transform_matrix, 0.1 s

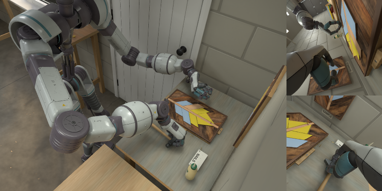R 702 -106 887, -4 2 -100, 99 -11 -4, 13, tips 40 38 153, 32 73 154, 7 68 153. L 806 211 997, 98 -18 -13, 16 98 -15, 6, tips 24 -39 133, 26 -77 135, 9 -54 92. Base. Camera 787 -750 1897, -27 63 -73, 90 43 3
right matrix: 0.116 0.993 -0.037 0.702 0.993 -0.115 0.024 -0.106 0.020 -0.039 -0.999 0.887; gripper: 0.013; thumb: 0.040 0.038 0.153; index: 0.032 0.073 0.154; middle: 0.007 0.068 0.153
left matrix: -0.149 0.159 0.976 0.806 -0.123 0.976 -0.178 0.211 -0.981 -0.147 -0.126 0.997; gripper: 0.006; thumb: 0.024 -0.039 0.133; index: 0.026 -0.077 0.135; middle: 0.009 -0.054 0.092
base: 0.000 0.000 0.000

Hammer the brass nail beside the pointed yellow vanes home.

right matrix: 0.116 0.992 -0.041 0.702 0.993 -0.115 0.027 -0.106 0.022 -0.043 -0.999 0.884; gripper: 0.000; thumb: 0.038 0.069 0.141; index: 0.030 0.056 0.148; middle: 0.007 0.061 0.149
left matrix: -0.147 0.159 0.976 0.806 -0.123 0.976 -0.178 0.211 -0.981 -0.146 -0.124 0.999; thumb: 0.025 -0.039 0.133; middle: 0.009 -0.054 0.093
